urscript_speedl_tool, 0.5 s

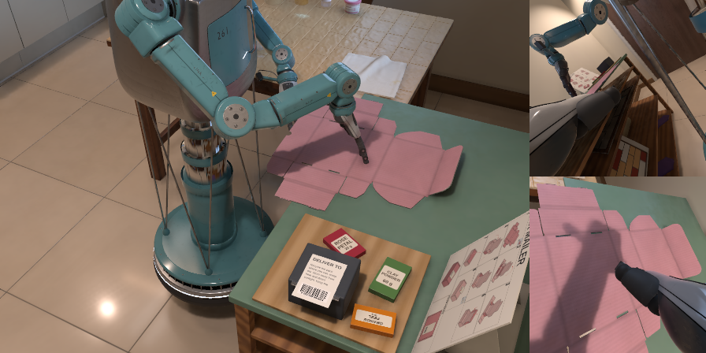R 149 930 1154, -54 84 -5, 84 54 7, 43, tips 57 91 68, 26 143 96, 4 155 101. L 51 1054 1429, 5 95 -30, -17 31 94, 43, tips 56 -91 68, 27 -143 97, 4 -156 99. Base. Camera 1780, -2 66 75, 100 2 0

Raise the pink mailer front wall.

speedl(in_tool([0.000, 0.000, 0.000, 0.00, 0.00, 0.00]), a=5) # right
rq_move(148) # right
set_thumb([-0.002, 0.000, 0.000]) # right
set_index([0.000, 0.000, 0.000]) # right
set_middle([0.002, 0.003, -0.005]) # right
speedl(in_tool([-0.033, -0.091, -0.094, 0.00, 0.00, 0.00]), a=5) # left
rq_move(137) # left
set_thumb([-0.001, 0.000, 0.000]) # left
set_index([0.000, 0.000, 0.000]) # left
set_middle([0.000, -0.007, -0.011]) # left
set_base([0.000, 0.000, 0.000])
